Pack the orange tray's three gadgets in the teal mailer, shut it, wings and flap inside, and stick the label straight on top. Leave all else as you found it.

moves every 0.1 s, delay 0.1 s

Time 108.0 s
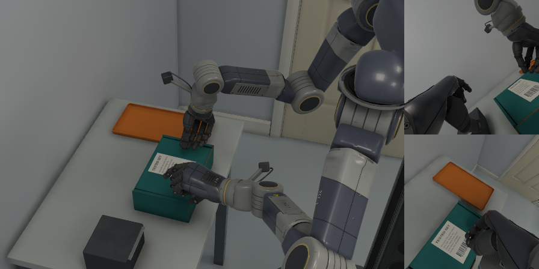C541 R489743521469585457515549586004t514536624i522553626m504556626r487557622l471559610e569718542 L486734467442577528569564466048t515496624i515411626m506456574r490460566l479461560e546680373

R538478529502500505500t500477500i500525500m500519500r500519500l500518500
R541484531502500506500i499517498m500512499r501510499l501509499
R543487531502500506500t501495500i499508498m500507499r500507499l501506499
R541488530502500506500l501505499
R534490525502500505500
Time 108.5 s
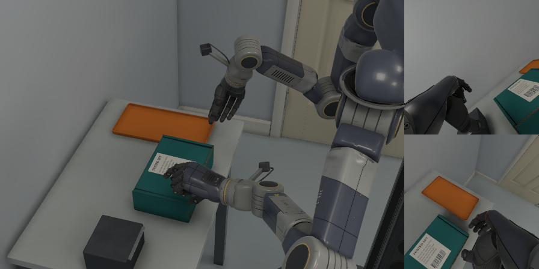C541 R510734537460582460510548587051t514513624i522580626m504579625r488578621l472581610e591724542 L486734467442577528569564466048t515496624i515411626m506456574r490460566l479461560e546680373

R524493518502500503500
R513496510i500499500
Rt500501500i499499500
R501500500500500500500
hold
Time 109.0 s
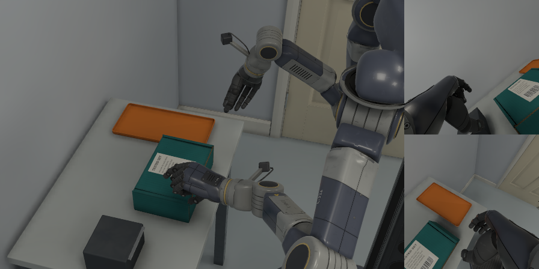C541 R516732542457582461508547588051t515514624i521580626m504579625r487580621l473582609e598725540 L486734467442577528569564466048t515496624i515411626m506456574r490460566l479461560e546680373

R501500500
hold
hold
hold
hold
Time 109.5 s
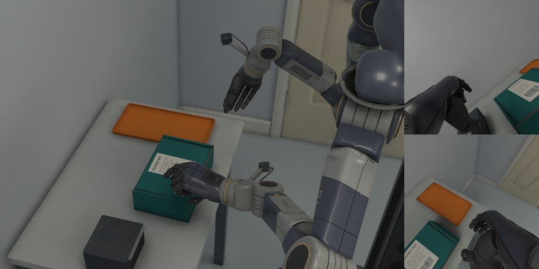C541 R516732542457582461508547588051t515514624i521580626m504579625r487580621l473582609e598725540 L486734467442577528569564466048t515496624i515411626m506456574r490460566l479461560e546680373

hold
hold
hold
hold
hold
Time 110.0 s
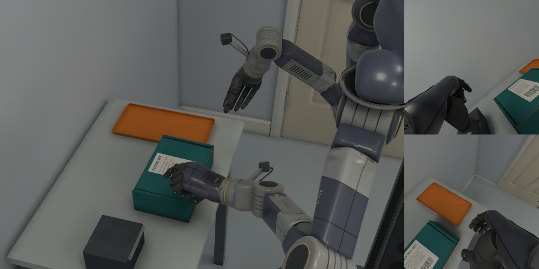C541 R516732542458582461508547588051t515514624i521580626m504579625r487580621l473582609e598725540 L486734467442577528569564466048t515496624i515411626m506456574r490460566l479461560e546680373

done
